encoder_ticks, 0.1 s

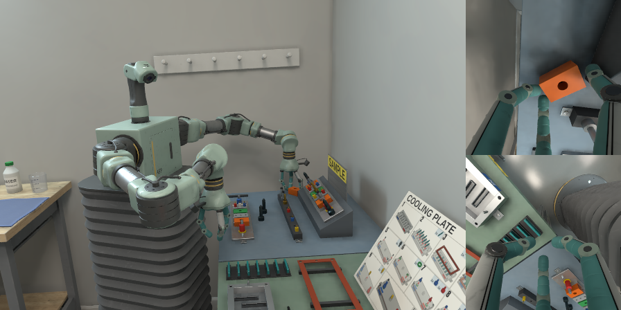R joints 83 42 -81 134 -132 119 101, 357 -159 985, 0 0 -100, -65 76 0, 30, tips 0 -22 147, 20 12 147, -20 12 147. L joints 79 74 -96 74 -114 87 -56, 441 588 879, 0 0 -100, 86 -51 0, 52, tips 0 78 147, 10 -6 147, -11 -6 147. Torso joints 400. Base. Camera 775 -1135 1502, -33 91 -25, 94 32 -6
2987,2521,1126,3573,544,3406,3195,30,0,-22,147,20,12,147,-20,12,147,2952,2884,951,2888,756,3035,1414,52,0,78,147,10,-6,147,-11,-6,147,400,0,0,2048

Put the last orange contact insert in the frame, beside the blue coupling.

2987,2521,1126,3573,544,3406,3195,30,0,-22,147,20,12,147,-19,12,147,2952,2885,951,2888,756,3035,1414,46,0,68,149,10,-6,147,-10,-6,147,400,0,0,2048
